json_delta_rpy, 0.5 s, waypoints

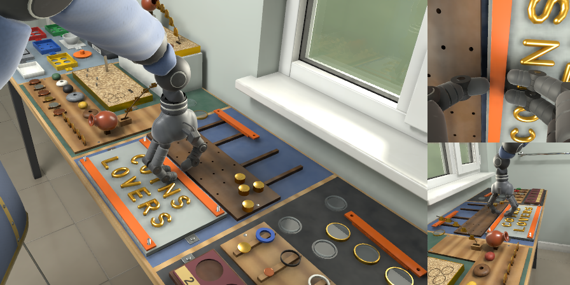R 566 127 6, 1 0 -100, -84 -54 -1, 22, tips 0 -24 159, 15 21 160, -15 20 160. Base. Camera 596 -680 623, 6 83 -55, 100 -6 2

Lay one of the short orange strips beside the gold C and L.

{"arm": {"position": {"x": 3.9, "y": -2.2, "z": 20.0}, "rotation": {"roll": 0.4, "pitch": -0.4, "yaw": 0.0}, "grip": 0.16, "thumb": {"thumb_x": 0.0, "thumb_y": -0.6, "thumb_z": 0.0}, "index": {"index_x": 0.0, "index_y": 0.8, "index_z": 0.0}, "middle": {"middle_x": 0.0, "middle_y": 2.2, "middle_z": 0.0}}}
